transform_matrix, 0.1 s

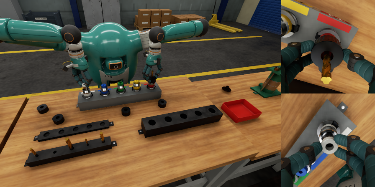R 352 -169 144, 0 0 -100, -74 -67 0, 16, tips 0 -17 145, 12 17 147, -12 16 146. L 351 191 127, 1 0 -100, -33 94 0, 38, tips 0 27 145, 12 -27 146, -12 -27 146. Base. Camera 969 -61 549, -74 22 -63, 26 96 3
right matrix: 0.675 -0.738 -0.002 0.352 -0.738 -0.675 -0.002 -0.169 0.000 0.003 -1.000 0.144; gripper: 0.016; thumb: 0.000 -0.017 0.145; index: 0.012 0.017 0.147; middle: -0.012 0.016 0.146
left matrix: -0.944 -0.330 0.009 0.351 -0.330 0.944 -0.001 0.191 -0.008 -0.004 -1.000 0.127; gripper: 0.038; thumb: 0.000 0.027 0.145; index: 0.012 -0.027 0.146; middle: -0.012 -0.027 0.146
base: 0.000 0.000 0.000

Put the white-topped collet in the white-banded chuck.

right matrix: 0.674 -0.738 -0.001 0.352 -0.738 -0.674 -0.002 -0.169 0.001 0.002 -1.000 0.134; gripper: 0.002; thumb: 0.000 -0.006 0.141; index: 0.012 0.008 0.144; middle: -0.012 0.008 0.144
left matrix: -0.944 -0.330 0.009 0.351 -0.330 0.944 -0.001 0.190 -0.009 -0.004 -1.000 0.127; gripper: 0.023; thumb: 0.000 -0.002 0.133; index: 0.012 -0.004 0.138; middle: -0.012 -0.003 0.139
